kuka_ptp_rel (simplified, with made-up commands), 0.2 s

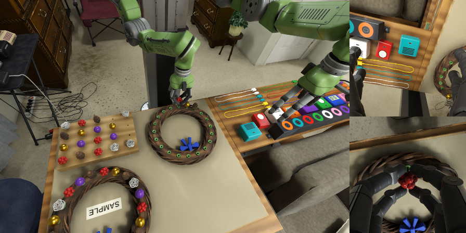R joints -24 -22 46 87 123 144 65, 391 -63 99, 0 0 -100, 14 99 0, 4, tips 19 -9 147, 18 11 147, -18 9 148, -18 -9 147. L joints 3 32 51 26 126 140 -136, 643 228 256, 0 0 -100, 19 -98 0, 126, tips 18 74 147, 18 -74 147, -18 -74 147, -18 74 147. Torso joints 805. Base. Camera 833 -258 627, -54 22 -81, 30 95 6

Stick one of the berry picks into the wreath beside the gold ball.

R: PTP_REL {A1 0.10, A2 0.65, A3 -1.82, A4 0.25, A5 1.43, A6 -1.88, A7 1.33}
R: GRIP(0.0)
L: PTP_REL {A1 0.00, A2 0.01, A3 -0.07, A4 0.03, A5 0.03, A6 -0.04, A7 0.03}
